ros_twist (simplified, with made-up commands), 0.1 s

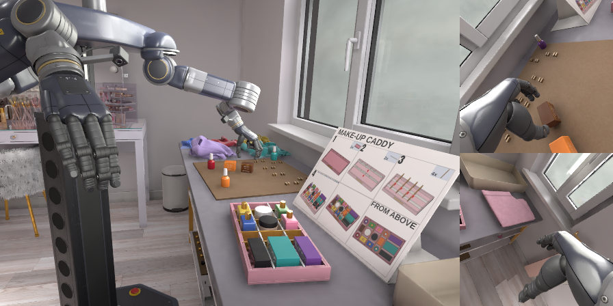R 401 -330 1013, 0 0 -100, 94 -34 0, 96, tips 15 -12 123, 21 106 124, 4 106 125, -13 107 122, -28 104 102. L 267 562 823, 0 0 -100, -98 -19 0, 60, tips 15 -9 124, 24 -84 125, 6 -84 126, -10 -40 66, -21 -39 60. Base. Camera 762 -610 1143, -43 87 -24, 89 45 2

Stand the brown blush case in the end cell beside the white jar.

right_twist: {linear: {x: 0.000, y: 0.000, z: 0.000}, angular: {x: 0.00, y: 0.00, z: 0.00}}
right_gripper: {position: 0.096}
right_thumb: {thumb_x: 0.000, thumb_y: 0.000, thumb_z: 0.000}
right_index: {index_x: 0.000, index_y: 0.000, index_z: 0.000}
right_middle: {middle_x: 0.000, middle_y: 0.000, middle_z: 0.000}
right_ring: {ring_x: 0.000, ring_y: 0.000, ring_z: 0.000}
right_little: {little_x: 0.000, little_y: 0.000, little_z: 0.000}
left_twist: {linear: {x: 0.000, y: 0.010, z: -0.049}, angular: {x: 0.00, y: 0.00, z: 0.00}}
left_gripper: {position: 0.061}
left_thumb: {thumb_x: 0.000, thumb_y: 0.000, thumb_z: 0.000}
left_index: {index_x: 0.000, index_y: 0.000, index_z: 0.000}
left_middle: {middle_x: 0.000, middle_y: 0.000, middle_z: 0.000}
left_ring: {ring_x: 0.000, ring_y: 0.000, ring_z: 0.000}
left_little: {little_x: 0.000, little_y: 0.000, little_z: 0.000}
cmd_vel: {linear: {x: 0.000, y: 0.000}, angular: {z: 0.00}}
